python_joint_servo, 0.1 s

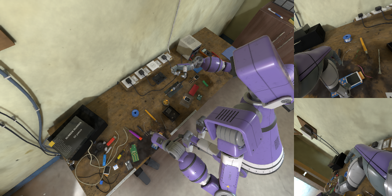R joints 72 40 -53 92 142 -40 -1, 500 8 858, -44 90 -3, 90 44 0, 26, tips 16 18 107, 16 75 108, 6 44 74, -10 41 66. L joints -16 24 38 138 42 -58 20, 293 366 698, 8 -18 -98, -94 -35 -1, 42, tips 15 -8 117, 15 -85 118, 6 -44 74, -10 -40 66. Torso joints 297. Camera 265 573 1618, 29 -34 -90, -66 -75 7
right.servo_j([1.253, 0.704, -0.921, 1.613, 2.470, -0.691, -0.020])
right.gripper.move(0.026)
right.move_thumb(0.016, 0.018, 0.107)
right.move_index(0.016, 0.075, 0.108)
right.move_middle(0.006, 0.044, 0.074)
right.move_ring(-0.010, 0.041, 0.066)
left.servo_j([-0.277, 0.422, 0.662, 2.401, 0.735, -1.013, 0.348])
left.gripper.move(0.042)
left.move_thumb(0.015, -0.008, 0.117)
left.move_index(0.015, -0.085, 0.118)
left.move_middle(0.006, -0.044, 0.074)
left.move_ring(-0.010, -0.040, 0.066)
torso.move(0.297)

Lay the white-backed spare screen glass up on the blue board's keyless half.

right.move_middle(0.006, 0.044, 0.073)
right.move_ring(-0.010, 0.040, 0.065)
left.servo_j([-0.274, 0.567, 0.833, 2.250, 1.115, -0.987, 0.282])
left.gripper.move(0.041)
left.move_thumb(0.015, -0.008, 0.118)
left.move_index(0.015, -0.086, 0.119)
left.move_middle(0.006, -0.044, 0.073)
left.move_ring(-0.010, -0.040, 0.065)
